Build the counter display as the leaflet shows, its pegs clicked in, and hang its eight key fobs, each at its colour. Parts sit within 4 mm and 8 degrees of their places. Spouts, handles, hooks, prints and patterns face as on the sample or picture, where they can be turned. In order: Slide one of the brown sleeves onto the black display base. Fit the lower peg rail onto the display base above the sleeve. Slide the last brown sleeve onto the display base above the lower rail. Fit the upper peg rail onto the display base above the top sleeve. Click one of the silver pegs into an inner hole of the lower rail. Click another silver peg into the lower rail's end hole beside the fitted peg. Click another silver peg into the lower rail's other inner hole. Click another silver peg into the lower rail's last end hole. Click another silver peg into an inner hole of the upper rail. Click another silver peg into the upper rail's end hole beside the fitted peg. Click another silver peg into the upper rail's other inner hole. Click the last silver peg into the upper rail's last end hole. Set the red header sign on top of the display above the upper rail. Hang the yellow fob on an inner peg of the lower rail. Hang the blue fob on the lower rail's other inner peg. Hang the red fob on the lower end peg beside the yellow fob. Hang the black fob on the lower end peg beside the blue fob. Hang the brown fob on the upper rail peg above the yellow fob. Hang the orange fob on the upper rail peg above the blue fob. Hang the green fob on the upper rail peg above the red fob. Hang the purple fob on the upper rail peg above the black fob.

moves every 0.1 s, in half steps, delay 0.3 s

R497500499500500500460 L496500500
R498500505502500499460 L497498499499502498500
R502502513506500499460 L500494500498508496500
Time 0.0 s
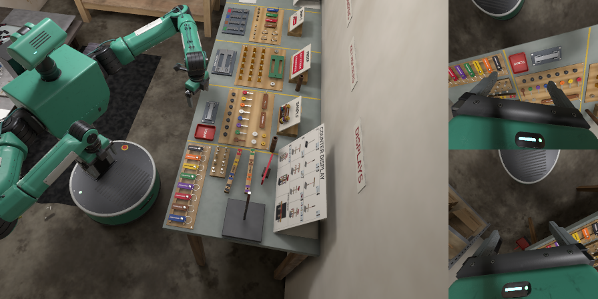C559 R379770396499600500556501583110e321726323 L472764480499600500555501583110e447723568

R506502526513498500476 L504490500499516494500
R511502541522498500500 L509484500500524491500
R518502556529498501500 L512480501499530489500
R520498566534498501500 L512480501498532487500
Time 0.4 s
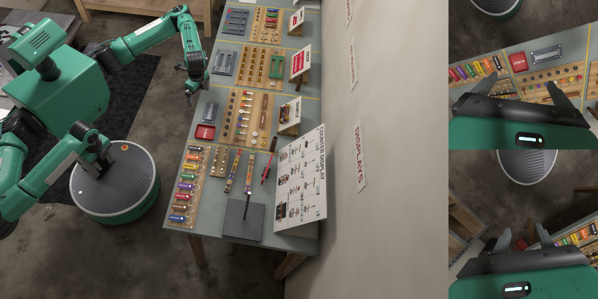C559 R380770398499600503556498583050e321727323 L472763480501600499559500581110e447724568

R523494571538500500500e541532511 L512480501500532487500
R523488571538502500500e539530512 L512478501502534486500
R524484568538502500500e539534512 L512478501502534486500
R527482565538504500500e536538511 L512478501503532488500
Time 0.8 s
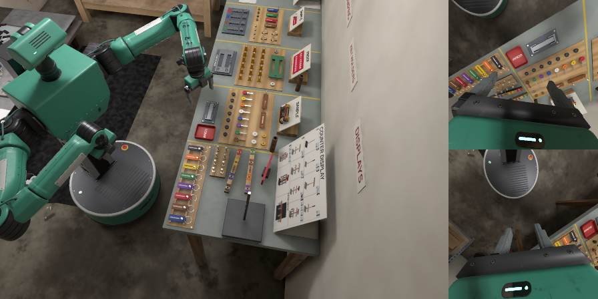C559 R384770411498597526555480581050e327732324 L476760480509600497575495565110e447723569

R528478564538506500500 L512478501503532488500
R529474561538506500500 L514480502504532485500
R530470559538508500500 L512480503504532485500
R533468555536510501500 L512478501505532487500
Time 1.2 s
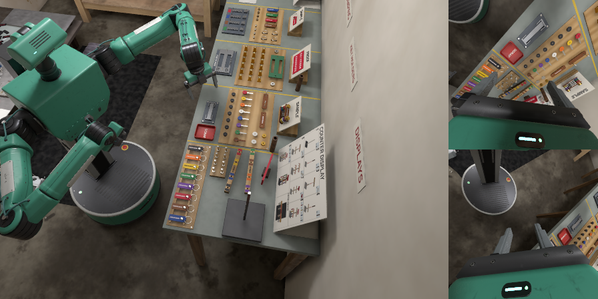C559 R391766426499585552557458571050e333739326 L479755481518598495589486544110e446723570

R536466552536510501500 L512478501506532486500e498496501
R540464547536512501500 L512478501508532485500e497496504
R540464543536512501500 L512478501508532485500e499502503
R542462537534514501500 L512478501508530485500e499502503
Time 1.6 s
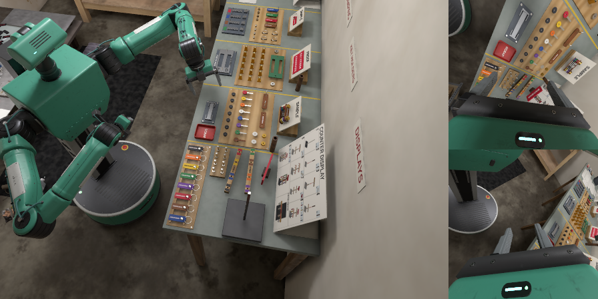C559 R399760439503568573561441553050e339747329 L483751481527596493595475520110e445723571

R545462534534516501500 L512478501508530485500e499502503
R548460530534518501500 L512478501510530484500e499502503
R550462525532518502500 L512478501510530484500e499502503
R553464519533520504500 L512478501510530484500
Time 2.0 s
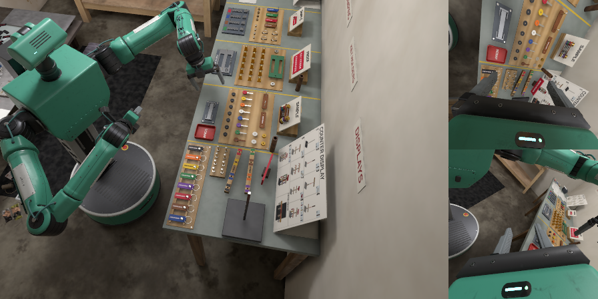C559 R409752448510547588566431529050e345755332 L486746482536593491593463495110e444721572

R556466515531522505500 L512478501512530483500
R558468510529522504500e527520525 L512478501513528485500
R558470505529522504500e524520522 L512478501515528484500
R560474500529524506500e525516524 L512478501514528482500
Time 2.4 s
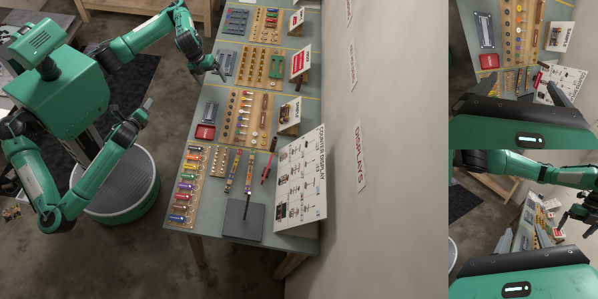C559 R422744454523524594571429501050e349762336 L490741482545589489584454470110e443721573

R560478496528524507500 L512478501514528482500
R562480490526526508500 L512476501515528484500
R563486488524526508500 L512476501516526483500
R563490483524528508500 L512478501516526483500
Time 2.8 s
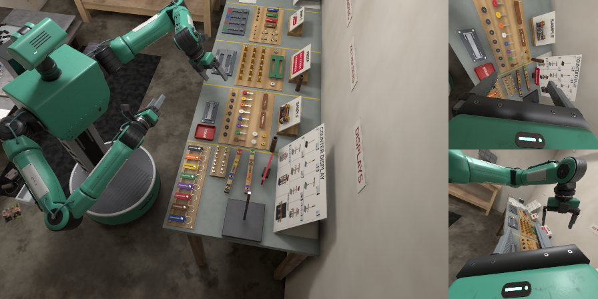C559 R436737455538505592571435474050e353765339 L493737483553584487568449448110e443721574

R562496481523528511500 L510478502516526483500
R561502480521528512500 L510476502518526482500
R559506476519528513500 L510476502518526482500
R559510470519530513500 L512478501518524482500
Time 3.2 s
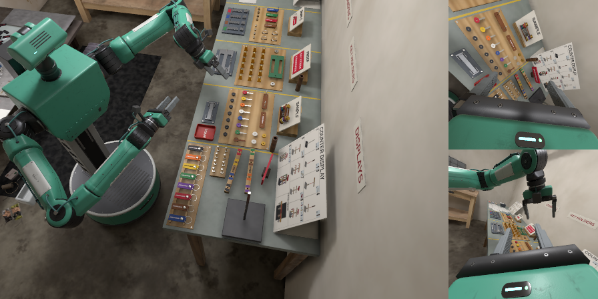C559 R451735451556492582568447448050e355761341 L497732483560579485549449429110e442721575

R556516469518530514500 L512478501520522482500e497498504
R555524467516530515500 L512476501520524482500
R552530464515530517500 L511476499520524482500
R549536463513530518500 L510478502520522482500
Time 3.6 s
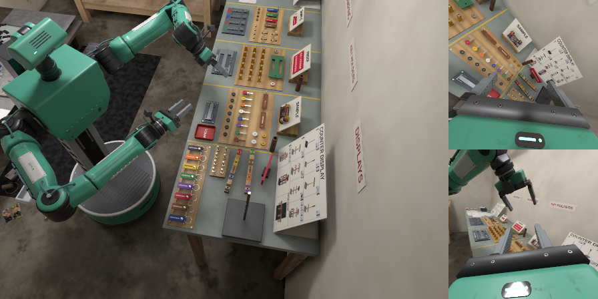C559 R465737445574487566558463428050e358739342 L500727484567572484527455415110e441721576

R544540463513530518500 L510476502522520481500
R541544465511530519500 L510476502523520482500
R535550463510530520500 L512478501523520482500
R531554463510530522500 L512478501522520481500
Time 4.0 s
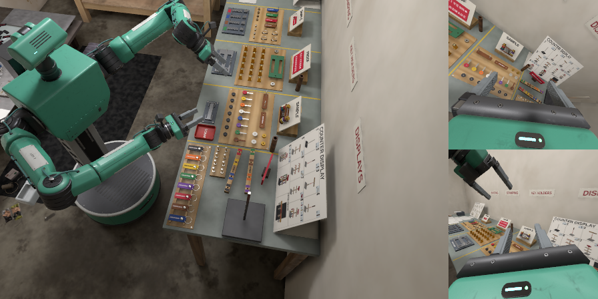C559 R477744437588491546544479413050e362727348 L503722484574565482506468406110e440720577

R526558466509530523500 L510478502522518481500
R522562467507528523500 L510478502523518482500
R518564467507528523500 L507480501518514487500
R511568468508528525500 L502486499511508490500
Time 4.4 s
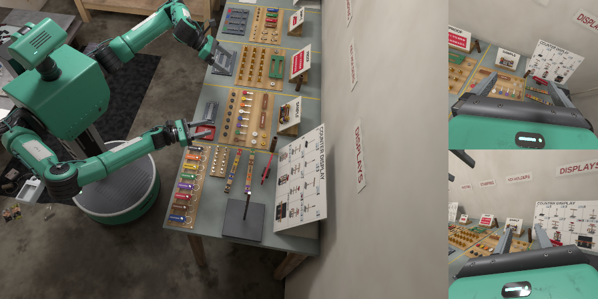C559 R486756429597502525525492403050e366721354 L507717485580557481487485402110e440720578

R504570471506526526500 L499492498505504493500
R498570472504526527500e531494552 L497496499503502496500
R494570474502526528500e530494552
R490572478502524528500e529500551 Le500498500
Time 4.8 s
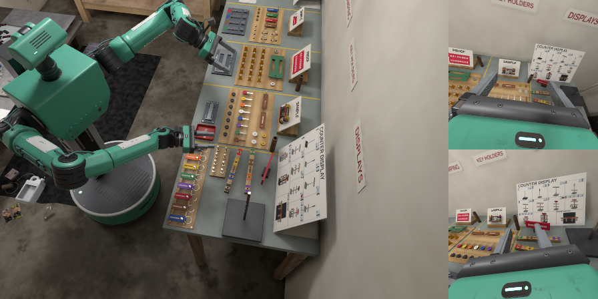C559 R490770422598520505505500400050e371719362 L509714485583552480478499403110e440720578

R484570481502522528500
R482558482500518524500
R483544488501514520500 L495500498
R486528494500510513500
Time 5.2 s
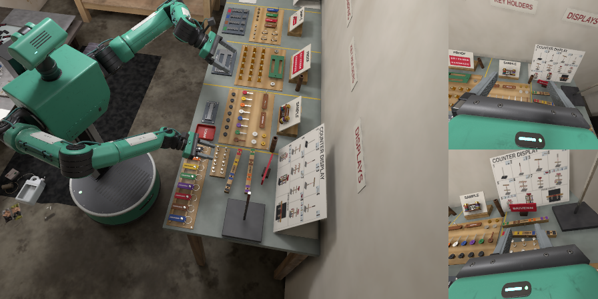C559 R489786417591540488486502401050e376717370 L509714485583552480477499403110e439720579

R492514497
R495504498
hold
R496500500
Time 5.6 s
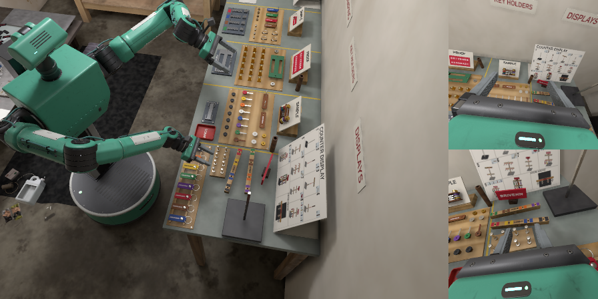C559 R487795415584551480477499403050e378716375 L509714485583552480477499403110e439719579

hold
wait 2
R495498498 L493498499
hold
hold
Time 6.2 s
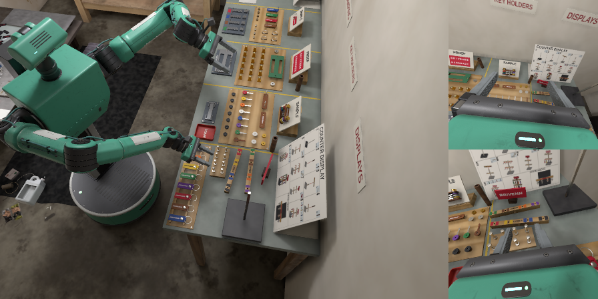C559 R486795415584551480477499403050e378717375 L509714485583552480477499403110e439719579

R496500500
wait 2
B505498505
B514495513
B524492521
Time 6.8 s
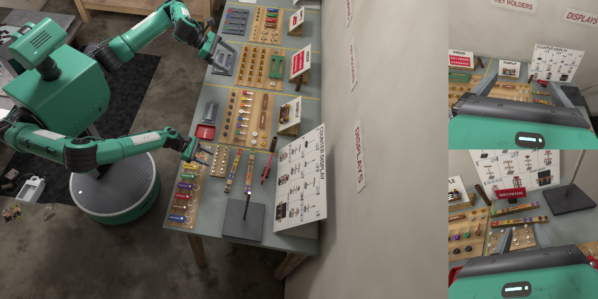C559 R486795415584551480477499403050e378717375 L509714485583552480477499403110e439719579

B532490527
B540488534
B546486540
B550485544
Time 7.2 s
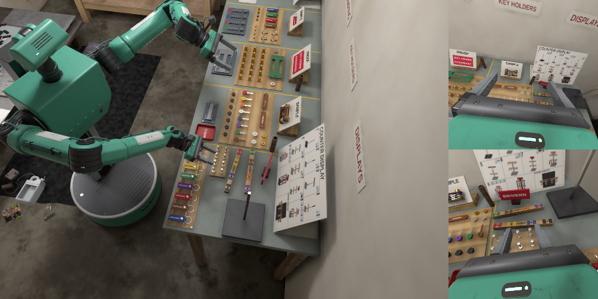C559 R492795417584551483480499402050e386717372 L511714488584552483481499402110e439719578

B552484546
B553484547
B553484547
B552485545
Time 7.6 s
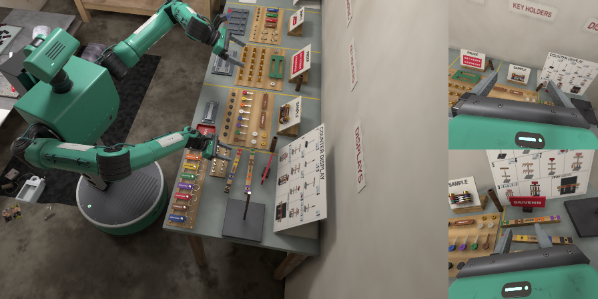C559 R511795422586551493492500400050e411717367 L522714496585552493493500400110e440719577

B548486542
R493494497500500500500 B542488537
B535489531
B527491524
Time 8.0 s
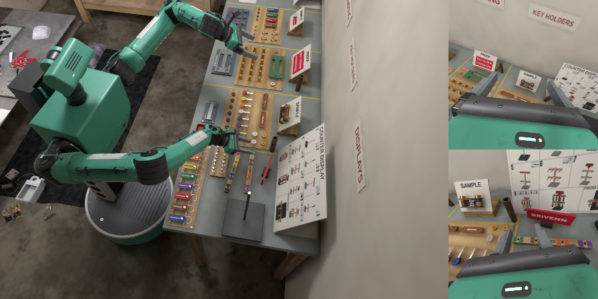C559 R534796433586551505506499400050e443718365 L535715508585552506507499400110e440720576

B518494517
B509497508
hold
hold
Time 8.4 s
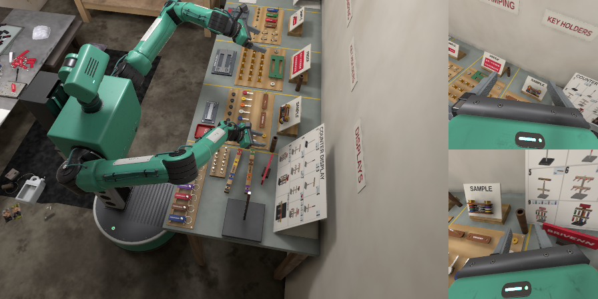C559 R548796442585551514516499401050e464717365 L542714516584552514517499401110e441720576

hold
hold
R502502498
R508508498
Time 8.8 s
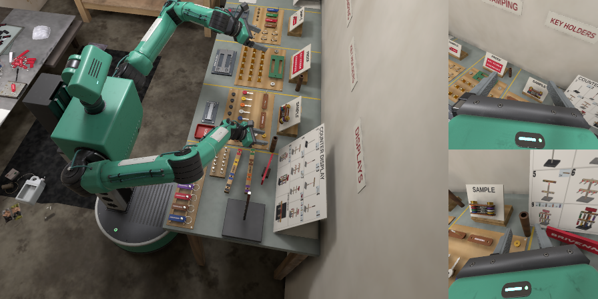C559 R550795444585551515518499402050e467717365 L542714518584552515518499402110e441720576

R518518497
R534530501502500498500e514558502
R546536502e516574501
R550536502e512570510 L498498498
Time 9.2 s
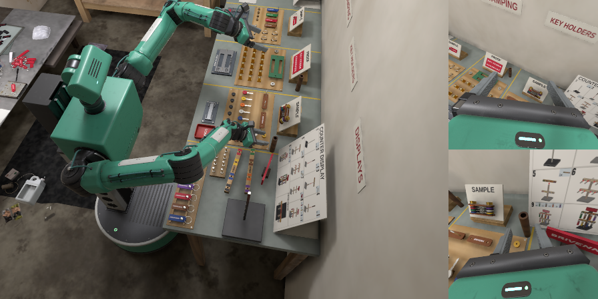C559 R551796444585551515518499402050e468718366 L542714518584552515518499402110e441720575

R548528504e510570514
R538522505e507556516
R528516503e505540522
R516508503e501522516
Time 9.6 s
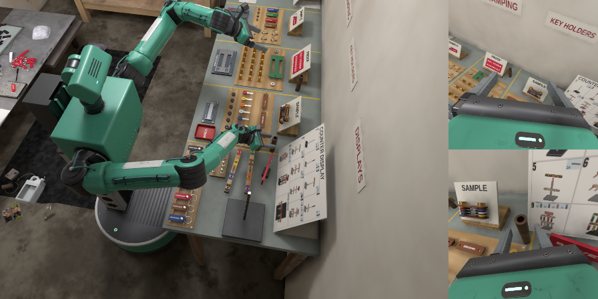C559 R561804444585551515518500402050e471731367 L542714518584552515518499402110e441720575

R508502500
R502498498
hold
R496498500500500500460
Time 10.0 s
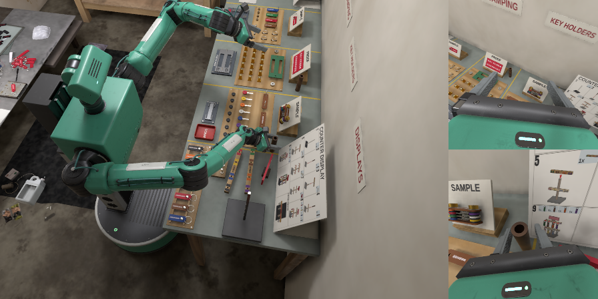C559 R568809446585551515518500402050e471740370 L542714518584552515518499402110e441720575

R498498500500500500460
R498498498500500500460
hold
hold
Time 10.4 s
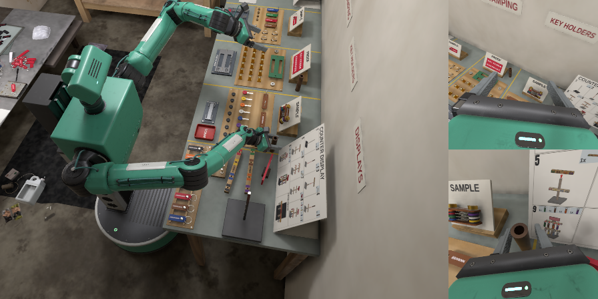C559 R568809446585550515518500402050e471740370 L542714518584552515518499402110e441720575

hold
R498496498500500500472
hold
R496494498
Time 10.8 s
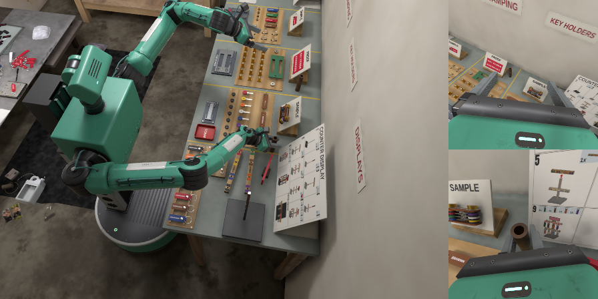C559 R568809446585551515518500402024e471740370 L542714518584552515518499402110e441720575

R496480500
R496462498
R492440488500502500500
R487420478500504500500
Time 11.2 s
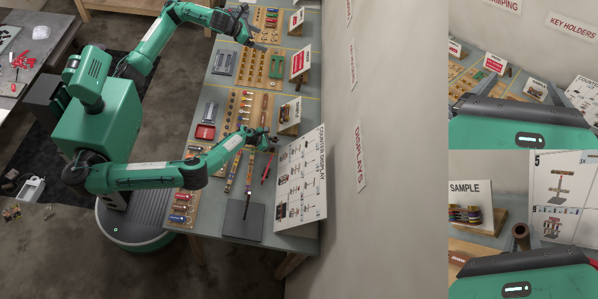C559 R568808446585551515518500402024e471740370 L542714518584552515518499402110e441720575

R479412467500506500500
R473412457500506500500
R470414451500508500500e481432459
R468412451500508500500e477430461
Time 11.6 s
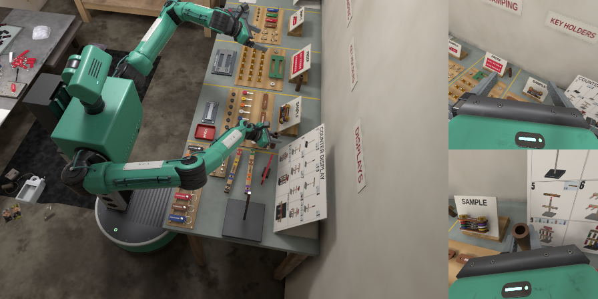C559 R567794443585551513516500401024e470731366 L542714518584552515518499402110e441720575

R468412453500508500500e475436461
R468414451500508500500e473442461
R468414449500508500500e469444461
R468412451500508500500
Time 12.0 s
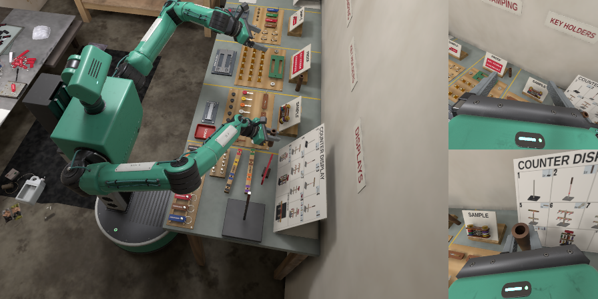C559 R560775433586550509510500401024e466715356 L542714518584552515518499402110e441720575

R468412451500508500500
R470412451500508500500
R470412451500508500500
R468416451500508500500e461454471
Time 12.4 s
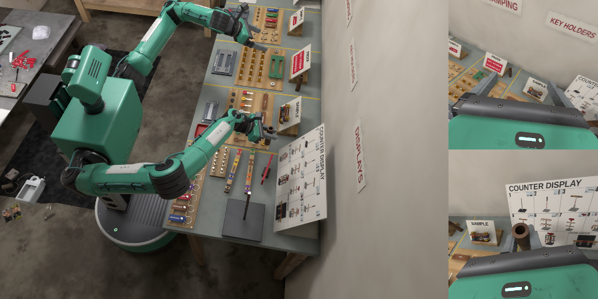C559 R553756422586550504504500400024e458702346 L542714518584552515518499402110e441720575

R464424447500508500500
R462434441500508500500
R458452435500508500500
R453466428500508500500
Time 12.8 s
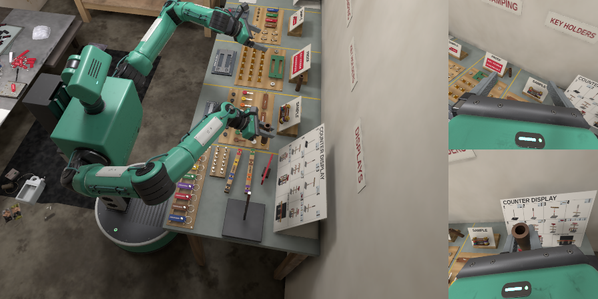C559 R547737412586550498498500400024e449691338 L542714518584552515518499402110e441720576

R449482422500508500500e454488444
R445496416500508500500e450492440
R443502414500508500500
R443504412500510502500
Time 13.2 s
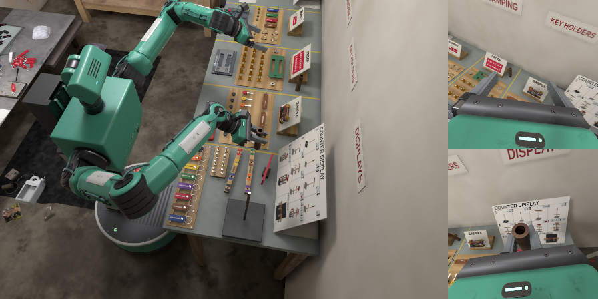C559 R538728397586550493492500400024e439685326 L542714518584552515518499402110e441720576

R445504416500508500500
R449502426500506500500
R462502443500506500500
R477502465e475502481
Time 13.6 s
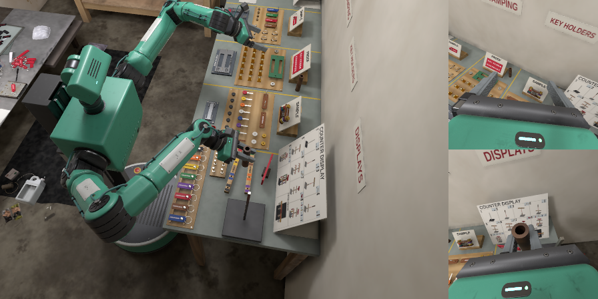C559 R525728378585550488486500401024e427685311 L542714518584552515518499402110e441720576

R489500484498502500500e490498494
hold
hold
hold
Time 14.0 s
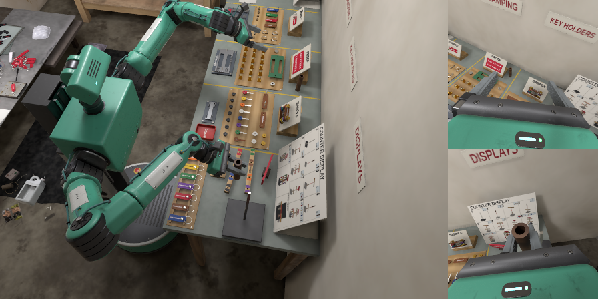C559 R518729367585550485483500401024e417687302 L542714518584552515518499402110e441720576

R502498492
R507500484
R517502473
R525502463
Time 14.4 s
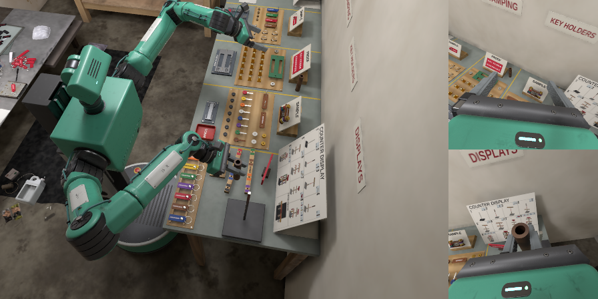C559 R519729367585550485483500401024e417687301 L542714518584552515518499402110e441720576

R530500455
R532500455502500500500
R527504461
R519508469
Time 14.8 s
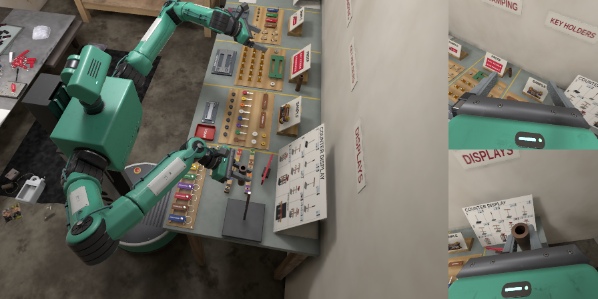C559 R523730361585550485483500401024e417689299 L542714518584552515518499402110e441720576

R509512484
R502512496
R498510500
R496506500
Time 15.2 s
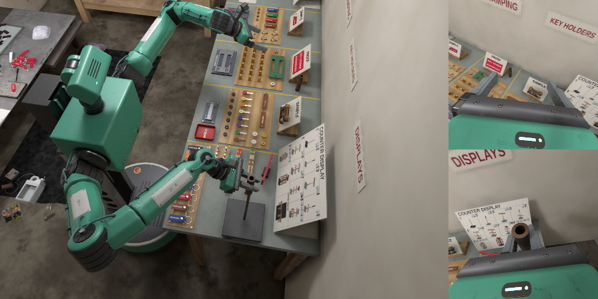C559 R529732353585551485483500402024e417693296 L542714518584552515518499402110e441720576

hold
hold
hold
hold
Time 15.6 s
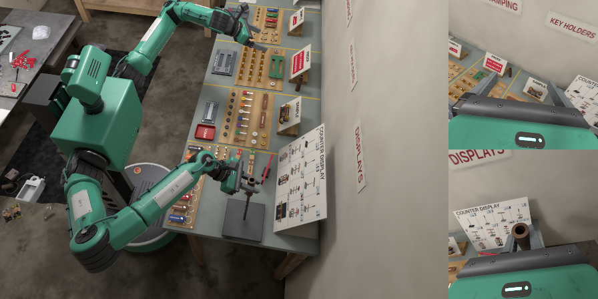C559 R530734353585550485483500402024e418695296 L542714518584552515518499402110e441720576

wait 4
R496508500e504498504
R496522500e506502504
R498542500
R498562500
R496572500
R496574500
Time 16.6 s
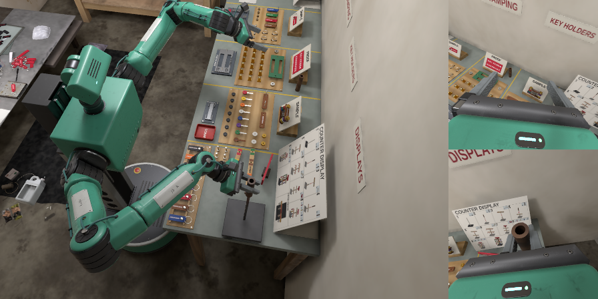C559 R529736353585550485483500402024e418695296 L542714518584552515518499402110e441720576

R496574500
R496574500500500500500
R496574500e526532501
R496574500e526534501
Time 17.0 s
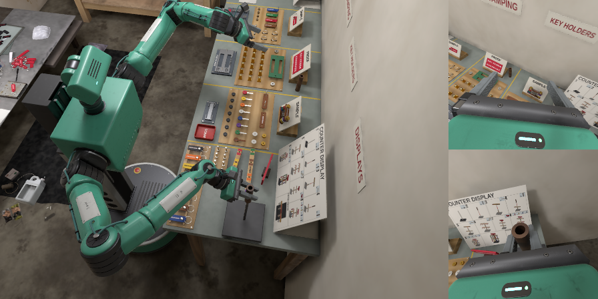C559 R529752353585550485483500402023e422701294 L542714518584552515518499402110e441720576

R496574500e526538501
R496574500e526540501
R498574500e526542503
R498574502
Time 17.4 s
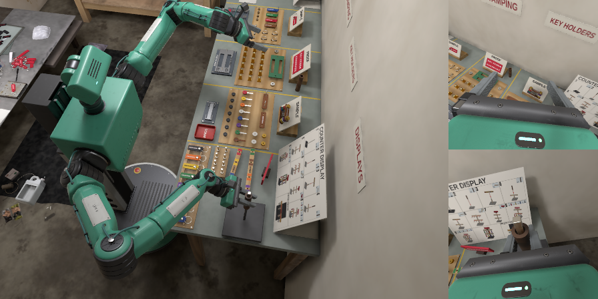C559 R529769353585550485483500402023e427709294 L542714518584552515518499402110e441720576

R498574502
R496572502e522556499
R496564500e514568492
R496554500
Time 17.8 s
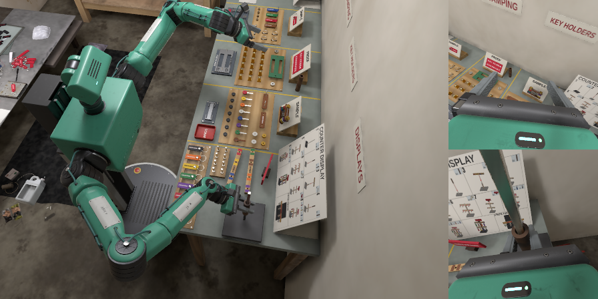C559 R529786353585550485482500402023e433718294 L542714518584552515518499402110e441720576

R496540500
R498522502500498500514
R496510502
hold
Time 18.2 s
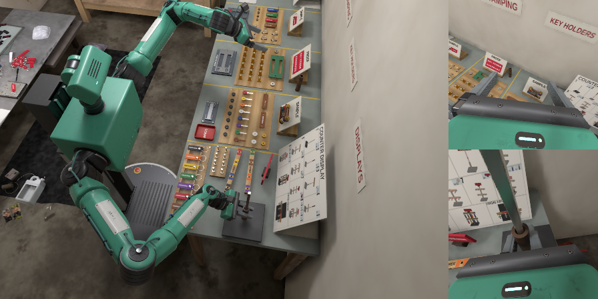C559 R529801353585551485482500402023e436730293 L542714517584552515518500402110e441720576

R498498498
hold
hold
hold
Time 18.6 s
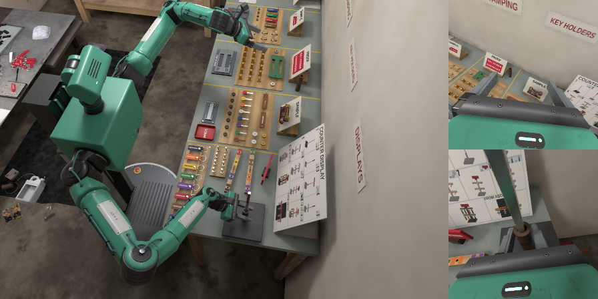C559 R529804354585551485483499401037e436733293 L542714518584552515518499402110e441720576

hold
R488490500
R474484503
R456474508500502500500
R442468514504504502500
R437472520508506504500
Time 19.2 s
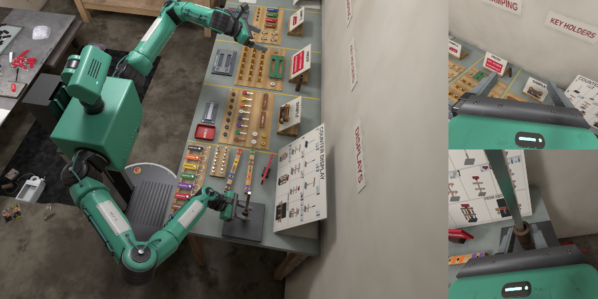C559 R527803354585551485483499401037e436732293 L542714518584552515518499402110e441720576

R437478526514510508500
R439484532518516511500e506488508
R441490538522518513500e512486512
R443494542525520515500
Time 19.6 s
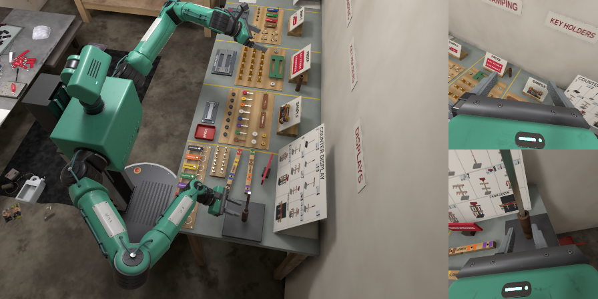C559 R515797358583553485480503402037e432730290 L542714518584552515518499402110e441720576

R445494542525522515500
R447496542523524515500
R451496544523524515500
R462498549523524515500
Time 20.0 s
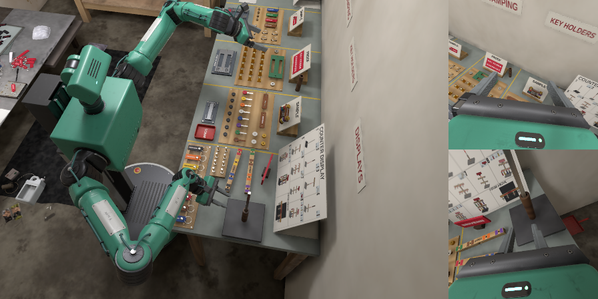C559 R503795367575564483465517408037e434728292 L542714518584552515518499402110e441720576

R472500553521526515500
R484502559518526513500
R492504562518526513500e550504558
R498504564519528515500
